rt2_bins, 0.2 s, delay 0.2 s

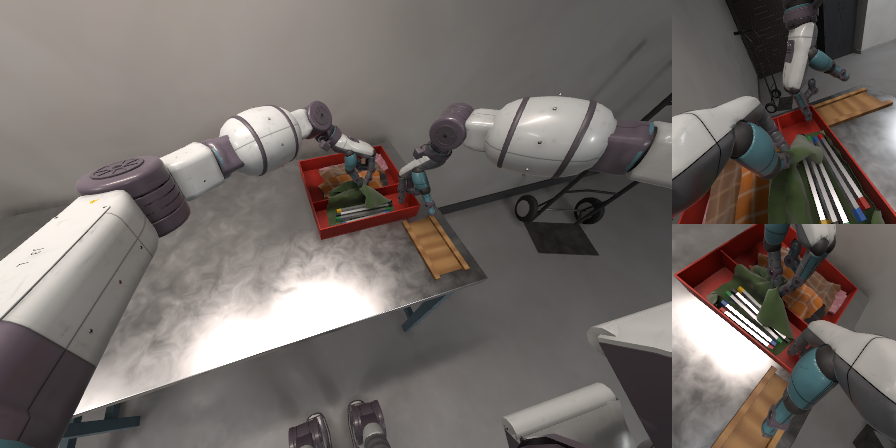R 569 -374 105, -50 -5 -86, 84 18 -50, 83, tips 21 -14 152, 22 126 154, 9 54 93. L 704 -249 107, -28 -12 -95, -8 99 -10, 0, tips 20 -48 151, 25 -66 153, 8 -56 79. Base. Head -14 54. Camera 163 -18 673, 56 -14 -81, -25 -97 0

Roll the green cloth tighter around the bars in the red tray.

0 128 128 128 128 128 128 77 128 128 128 128 128 128 128 128 128 121 129 127 130 127 127 255 128 128 128 128 128 128 128 128 128 128 128 128 128 128
